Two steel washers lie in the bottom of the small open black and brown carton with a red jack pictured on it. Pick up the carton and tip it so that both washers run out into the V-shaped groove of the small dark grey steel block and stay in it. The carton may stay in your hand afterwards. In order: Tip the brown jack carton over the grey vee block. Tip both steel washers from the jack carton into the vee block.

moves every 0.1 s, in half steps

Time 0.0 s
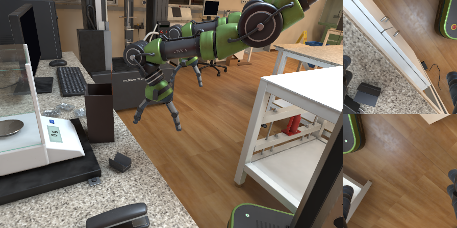C528 R524603533500600500404500527126t500425646i512574647m488574647e586517516 L494604426500600500596500473126t500575645i512426647m488426647e556517409

R504498499 L504498499
L491490512501502504500
L473480531502504509500
L457476540501512516500
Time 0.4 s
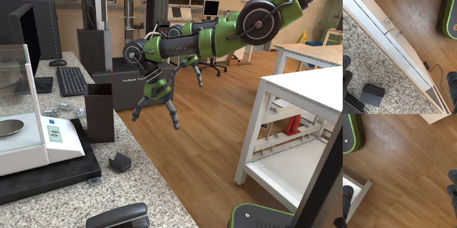C528 R524603533500600500404500527126t500425646i512574647m488574647e586517516 L492602429497600501596503472126t500575645i512426647m488426647e555516410

L453480537495520523500
L459484530488528528500
L465482523484532529500
R504496499 L471474523480534527500
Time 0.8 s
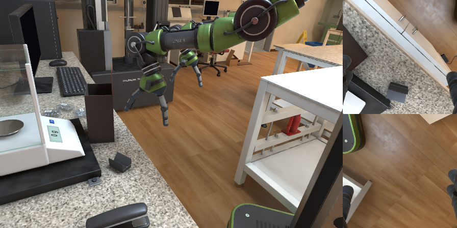C528 R524604533500600500404500527126t500425646i512574647m488574647e586517516 L484600434483598496589514457126t500575645i512426647m488426647e555515415

L473466521478534526500
L477458524476534526500
L479454522474532525500
L481450523474532525500
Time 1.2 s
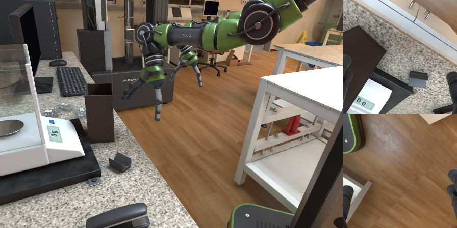C528 R524603533500600500404500527126t500425646i512574647m488574647e586517516 L479593438468594488577519439126t500575645i512426647m488426647e560518419

L483444525472532525500
L483442523472530525500
L483438525472530525500
L483434523474528527500
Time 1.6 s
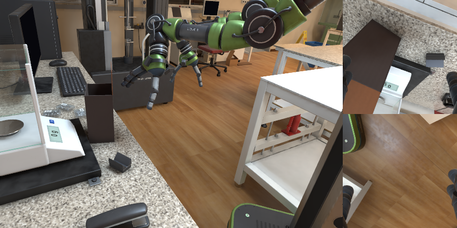C528 R524603533500600500404500527126t500425646i512574647m488574647e586517516 L475584442452586481562518423126t500575645i512426647m488426647e565520422

L483432523474528527500
L481426523473528529500
L483424523473528529500
L485422521473528531500
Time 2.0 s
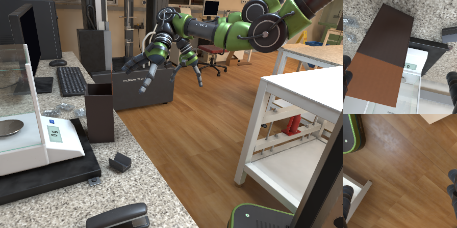C528 R524603533500600500404500527126t500425646i512574647m488574647e586517516 L472571446436574478546514412126t500575645i512426647m488426647e570523424

L487418522473526531500
L493418523471526531500
L497416526472526529500
L503424523474522527500
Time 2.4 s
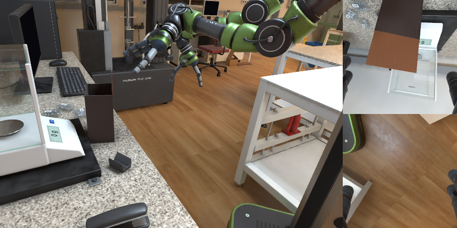C528 R524603533500600500404500527126t500425646i512574647m488574647e586517516 L470558450422559479530506405126t500575645i512426647m488426647e576526425

L508438520479518522500
L509456514485512515500
hold
hold
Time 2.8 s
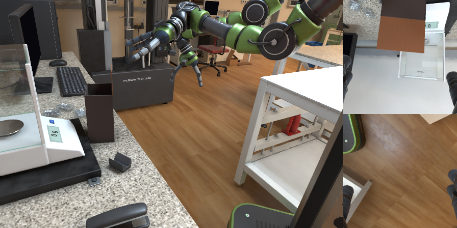C528 R524603533500600500404500527126t500425646i512574647m488574647e586517516 L470551452416551480524500403126t500575645i512426647m488426647e579528425

hold
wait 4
L503496496
hold
hold
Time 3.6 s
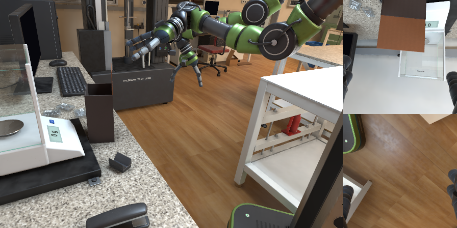C528 R524603533500600500404500527126t500425646i512574647m488574647e586517516 L470551452416550480524500403126t500575645i512426647m488426647e580528425

hold
R502498498 L502500498
R502504498e494500501 L502506498e498506502
R502516498e494512501 L502516498e498516502
R502530498e496528501 L502530498e498532502
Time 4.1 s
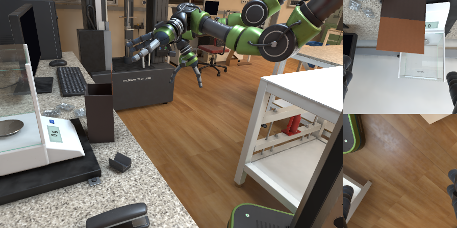C528 R524605533500600500404500527126t500425646i512574647m488574647e585518516 L471552452416550480524500403126t500575645i512426647m488426647e580529425

R502544498e494540501 L502544498e498544502
R502556498e491544502 L502558498e498552502
R502568498e485540503 L502570498e498556500
R502566498e487544503 L502566498e498556500
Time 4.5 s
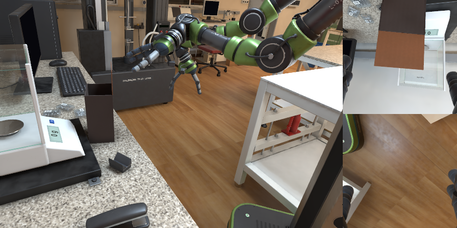C528 R524615533500600500404500527126t500425646i512574647m488574647e585525516 L471562452416550479524500403126t500575645i512426647m488426647e580538425

R505562497e489546502 L502564498e498556500
R505554497e496552501 L502554498e498554502
R505552497e496550501 L502554498e498554502
R502552498e496550501 L502552498e498554502
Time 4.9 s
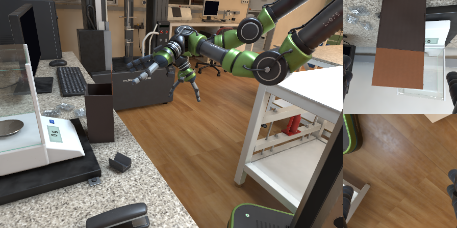C528 R524625533500600500404500527126t500425646i512574647m488574647e584534516 L471572452416550480524500403126t500575645i512426647m488426647e580547425

R502552498e494552501 L502554498e498556502
R502556498e493550503 L500558498e498556502
R502554498e496552501 L500556498e498556502
R502554498e496552501 L502556498e498556502
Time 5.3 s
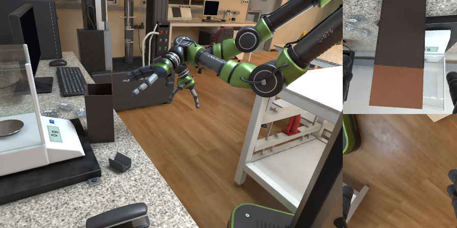C528 R524634533500600500404500527126t500425646i512574647m488574647e584544516 L471582452416550480524500403126t500575645i512426647m488426647e580556425

R502554498e496552501 L502556498e498556502
R504556499e496552501 L502556498e498556502
R504556499e496552501 L502556498e498556502
R502550498e498556500 L502550498e498556502
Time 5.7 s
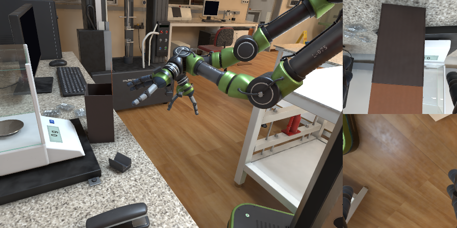C528 R524644533500600500404500527126t500425646i512574647m488574647e584553516 L471591452416550480524500403126t500575645i512426647m488426647e580566425

R502540498e502558498 L502540498e498552502
R502526498e502542498 L502526498e498538502
Re500520500 Le498518502
hold
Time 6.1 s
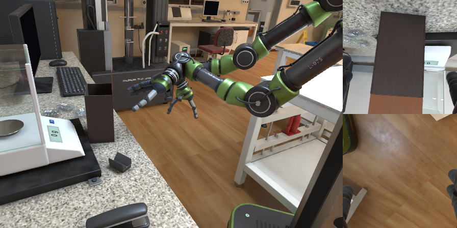C528 R524648533500600500404500527126t500425646i512574647m488574647e586562516 L471595452416550480524500403126t500575645i512426647m488426647e580574425

hold
L483514492
L466526489500502502500
R502498498 L446536485
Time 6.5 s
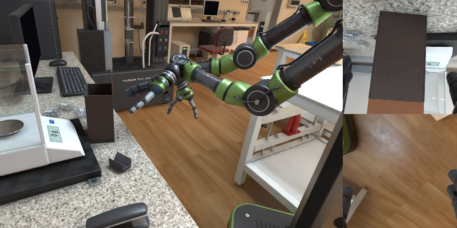C528 R524648533500600500404500527126t500425646i512574647m488574647e585562516 L467598452416550480523500403126t500575645i512426647m488426647e578573425

L438542483
L436540483
L440538483
L444534484
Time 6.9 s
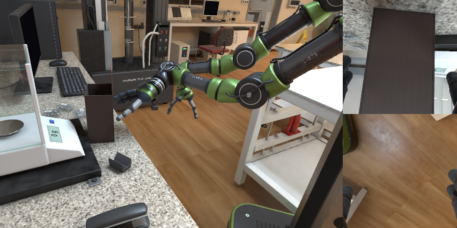C528 R524648533500600500404500527126t500425646i512574647m488574647e585562516 L457605449415549480523500403126t500575645i512426647m488426647e571568427

L448530485
L456526487
L464520488
L479512492
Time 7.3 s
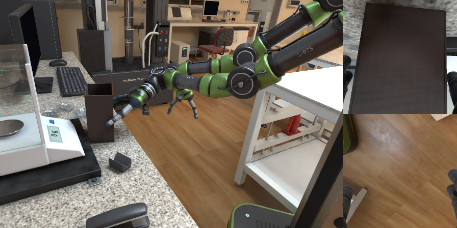C528 R524648533500600500404500527126t500425646i512574647m488574647e586562516 L449609447415549480523500403126t500575645i512426647m488426647e563561429

hold
L500500498
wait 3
Lt500495500i500505500m500505500
hold
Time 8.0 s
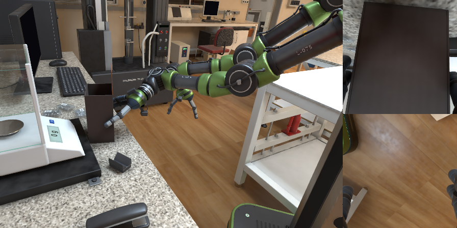C528 R524648533500600500404500527126t500425646i512574647m488574647e585562516 L448610447415550480523500403126t500574646i512427647m488427647e562559429

Lt500495500i500505500m500505500
Lt500495500i500504500m500504500
Lt500495500i500505500m500505500
Lt500495500i500504500m500504500
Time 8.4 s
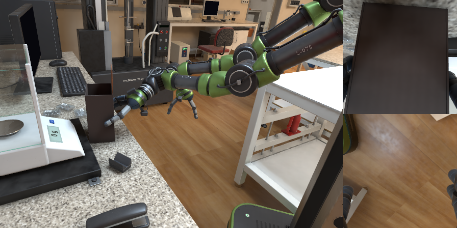C528 R524648533500600500404500527126t500425646i512574647m488574647e585562516 L448610447415550480523500403115t500567646i512434647m488434647e562559429

Lt500496500i500504500m500504500
Lt500501500i500504500m500499500
Li500504500m500499500
Lt500496500i500501500m500502500
Lt500490502i500502501m500506501
Lt500487502i500505501m500508501
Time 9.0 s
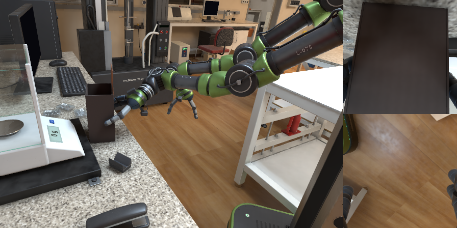C528 R524648533500600500404500527126t500425646i512574647m488574647e586562516 L448610447415550480523500403109t500563646i512437647m488437647e562559429

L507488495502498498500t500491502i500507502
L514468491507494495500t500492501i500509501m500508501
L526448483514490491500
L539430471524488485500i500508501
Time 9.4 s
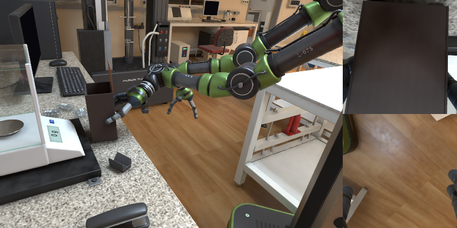C528 R524648533500600500404500527126t500425646i512574647m488574647e586562516 L450606446417552480525502403105t500561646i512439647m488439647e564562428

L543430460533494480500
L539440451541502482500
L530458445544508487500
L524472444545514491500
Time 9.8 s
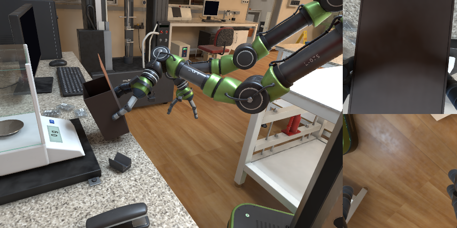C528 R524648533500600500404500527126t500425646i512574647m488574647e585562516 L456597439423564491528519406105t500561646i512439647m488439647e569570419

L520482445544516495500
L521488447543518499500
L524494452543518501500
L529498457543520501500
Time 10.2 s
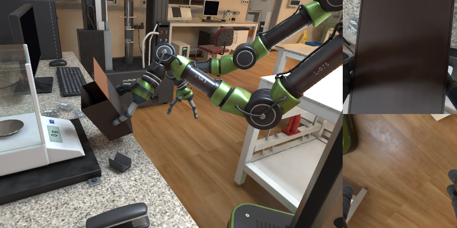C528 R524648533500600500404500527126t500425646i512574647m488574647e585562516 L459595431425565514519542411105t500561646i512439647m488439647e575576409

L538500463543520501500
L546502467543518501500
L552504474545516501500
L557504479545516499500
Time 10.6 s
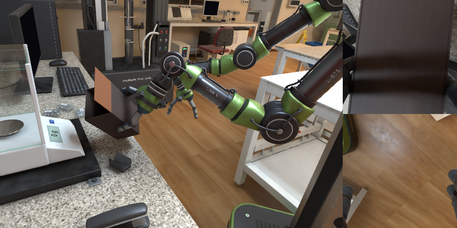C528 R524648533500600500404500527126t500425646i512574647m488574647e585562516 L466595426428558537511562423105t500561646i512439647m488439647e583582400

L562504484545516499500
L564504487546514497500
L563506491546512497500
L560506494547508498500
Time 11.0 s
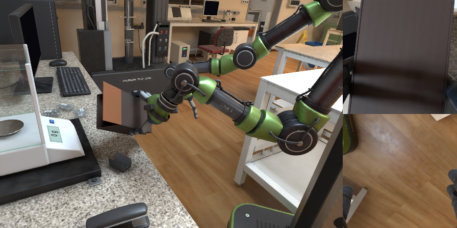C528 R524648533500600500404500527126t500425646i512574647m488574647e585562516 L476596425432547556506580441105t500561646i512439647m488439647e593586394

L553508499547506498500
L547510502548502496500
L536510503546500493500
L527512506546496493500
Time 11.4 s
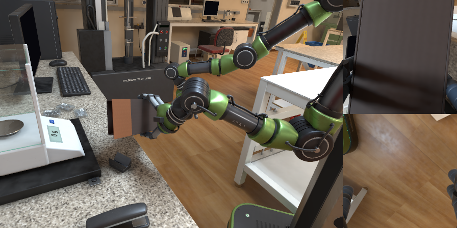C528 R524648533500600500404500527126t500425646i512574647m488574647e585562516 L484597425434531568507593464105t500561646i512439647m488439647e602588392

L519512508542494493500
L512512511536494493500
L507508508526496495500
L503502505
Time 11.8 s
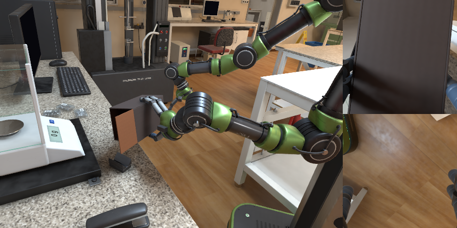C528 R524648533500600500404500527126t500425646i512574647m488574647e585562516 L486599427433519572512598485105t500561646i512439647m488439647e606588391

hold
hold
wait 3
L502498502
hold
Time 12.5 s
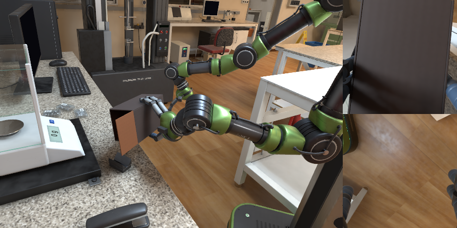C528 R524648533500600500404500527126t500425646i512574647m488574647e585562516 L486599427433517572512598487105t500561646i512439647m488439647e606588391

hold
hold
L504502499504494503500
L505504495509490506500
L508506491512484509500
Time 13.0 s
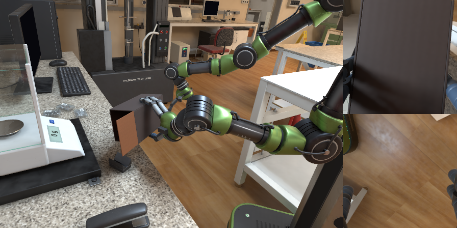C528 R524648533500600500404500527126t500425646i512574647m488574647e585562516 L486600427431516571511599489105t500561646i512439647m488439647e608589391

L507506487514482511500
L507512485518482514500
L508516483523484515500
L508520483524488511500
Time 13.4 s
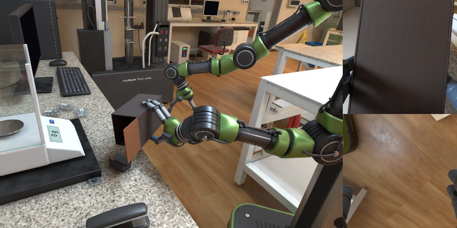C528 R524648533500600500404500527126t500425646i512574647m488574647e585562516 L486601425424504565505600500105t500561646i512439647m488439647e614589391

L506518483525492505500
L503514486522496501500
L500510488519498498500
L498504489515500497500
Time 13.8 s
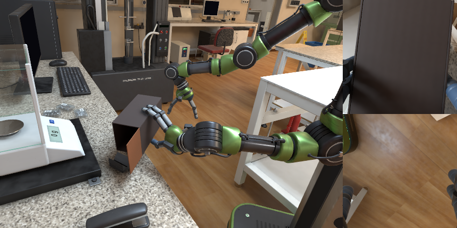C528 R524648533500600500404500527126t500425646i512574647m488574647e585562516 L487604422422494562503599513105t500561646i512439647m488439647e616589391

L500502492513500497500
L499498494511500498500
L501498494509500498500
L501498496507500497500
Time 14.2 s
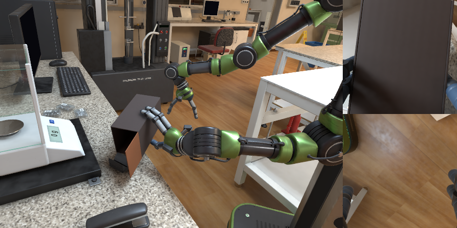C528 R524648533500600500404500527126t500425646i512574647m488574647e585562516 L486604421421492561505598519105t500561646i512439647m488439647e616589391

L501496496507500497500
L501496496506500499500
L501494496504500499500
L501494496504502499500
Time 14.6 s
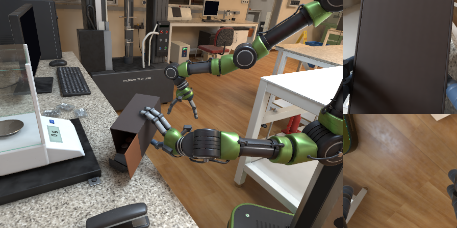C528 R524648533500600500404500527126t500425646i512574647m488574647e585562516 L486604420421490561506597523105t500561646i512439647m488439647e615589391

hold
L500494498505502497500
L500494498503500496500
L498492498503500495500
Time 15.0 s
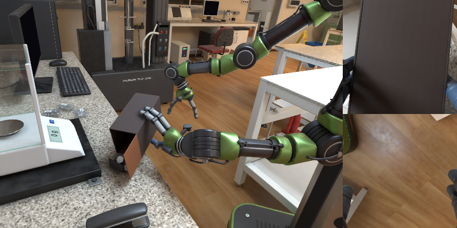C528 R524648533500600500404500527126t500425646i512574647m488574647e585562516 L486603420422490561508597525105t500561646i512439647m488439647e614589391

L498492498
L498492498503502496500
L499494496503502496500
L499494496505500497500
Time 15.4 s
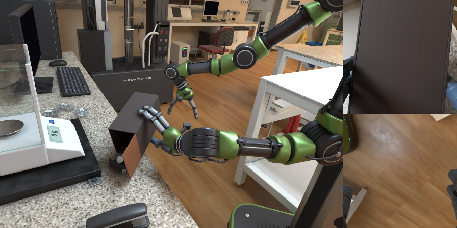C528 R524648533500600500404500527126t500425646i512574647m488574647e585562516 L485602420422491562510596526105t500561646i512439647m488439647e613589391

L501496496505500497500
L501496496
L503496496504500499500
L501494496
